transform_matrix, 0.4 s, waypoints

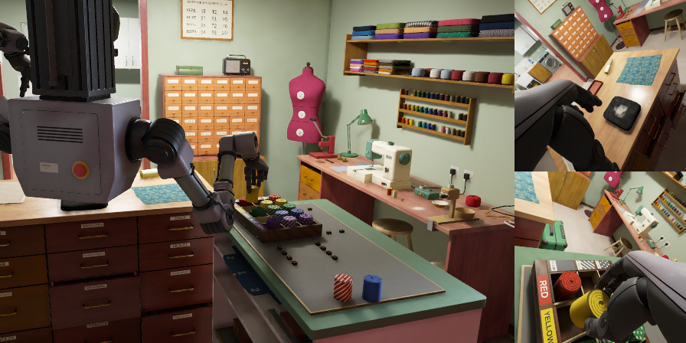R 569 -376 1041, 0 0 -100, 98 -20 0, 37, tips 15 20 124, 23 72 125, 5 72 125, -12 43 56, -28 40 50. L 416 414 1378, 0 0 -100, -100 0 0, 96, tips 15 12 123, 26 -105 124, 5 -106 125, -16 -106 122, -40 -102 103. Base. Camera -1171 -684 1545, 96 16 -24, 17 -98 3
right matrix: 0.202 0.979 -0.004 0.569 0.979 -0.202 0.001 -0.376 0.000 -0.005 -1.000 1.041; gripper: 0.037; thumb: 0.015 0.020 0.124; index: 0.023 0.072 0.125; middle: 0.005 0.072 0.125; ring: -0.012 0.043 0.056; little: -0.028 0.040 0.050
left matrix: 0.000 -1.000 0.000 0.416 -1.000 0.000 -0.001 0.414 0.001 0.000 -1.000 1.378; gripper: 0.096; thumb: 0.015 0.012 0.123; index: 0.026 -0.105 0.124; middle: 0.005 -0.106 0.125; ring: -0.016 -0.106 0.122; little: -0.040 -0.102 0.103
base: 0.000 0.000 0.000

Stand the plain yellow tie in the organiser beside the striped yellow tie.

right matrix: 0.202 0.979 -0.008 0.569 0.978 -0.202 -0.052 -0.373 -0.052 0.003 -0.999 1.012; gripper: 0.022; thumb: 0.016 0.033 0.122; index: 0.022 0.066 0.124; middle: 0.005 0.066 0.123
left matrix: 0.000 -1.000 0.000 0.416 -1.000 0.000 0.000 0.414 0.000 0.000 -1.000 1.378
